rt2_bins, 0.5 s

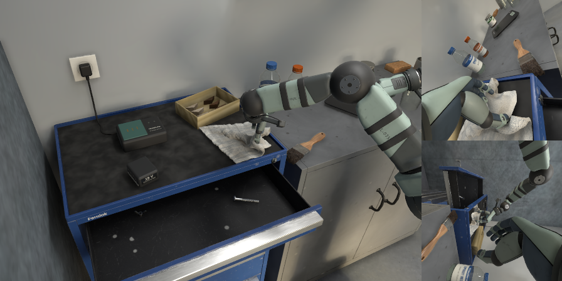R 428 -5 281, 69 21 -70, -3 96 26, 31, tips 13 18 105, 18 61 105, 3 61 105, -11 61 102. L 562 291 168, -1 0 -100, -64 77 1, 33, tips 13 -8 104, 13 -71 106, 5 -37 62, -8 -34 55. Camera -87 864 806, 68 -41 -61, -51 -86 0

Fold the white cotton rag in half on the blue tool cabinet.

0 128 128 127 128 128 128 157 128 128 128 128 128 128 128 128 128 128 128 128 147 142 162 129 128 181 151 128 128 128 128 128 128 128 128 128 128 128 128
